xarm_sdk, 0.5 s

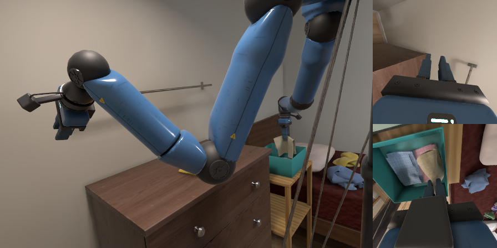R 381 -674 176, -1 1 -100, 0 -100 -1, 9. L 494 542 478, 81 12 -58, 59 -15 79, 22. Base. Camera -110 684 558, 70 -69 -18, -71 -70 -10
right.set_servo_cartesian([381.0, -674.2, 175.8, -179.2, 0.8, -0.1])
right.set_gripper_position(80)
left.set_servo_cartesian([493.5, 541.6, 477.9, 126.0, -11.0, 90.2])
left.set_gripper_position(199)
base.move(0.0, 0.0, 0.0)

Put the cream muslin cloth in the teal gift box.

right.set_servo_cartesian([381.5, -662.2, 145.5, -176.9, 1.6, -0.1])
right.set_gripper_position(40)
left.set_servo_cartesian([493.5, 541.9, 477.7, 126.0, -11.0, 90.2])
base.move(0.0, -0.1, 0.0)
